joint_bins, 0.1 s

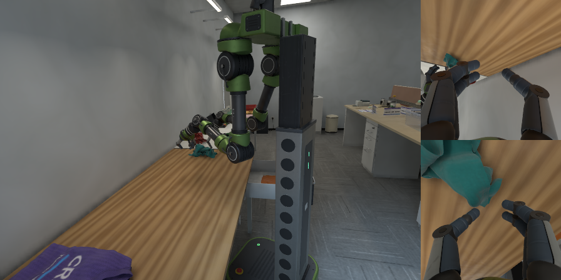R joints 15 16 81 37 -81 111, 592 -293 869, 0 0 -100, -61 -79 0, 39, tips 0 -29 145, 12 27 147, -12 27 147. L joints -20 -8 120 -31 -67 -94, 537 89 982, 50 -36 -79, 61 79 3, 39, tips 0 28 145, 12 -27 146, -12 -27 146. Torso joints 699. Base. Camera -444 1118 1411, 58 -77 -27, -80 -59 -6

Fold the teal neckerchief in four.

130 132 122 130 119 114 78 128 128 128 128 128 128 128 128 128 128 128 128 128 128 128 78 128 128 128 128 128 128 128 128 128 128 128 128 128
